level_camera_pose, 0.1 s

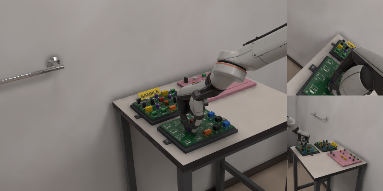R 106 609 983, -4 100 4, -56 -6 83, 0, tips 21 54 176, 24 81 178, 10 64 90, -14 61 80, -31 60 72. Base. Camera 654, -4 44 90, 100 8 0
R527652496496600504444494583000t500500500i500500500m500500500r500500500l500500500 B500500500

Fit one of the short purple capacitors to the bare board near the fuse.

R527653496497600504444495583000t504535485i506466484l501500500
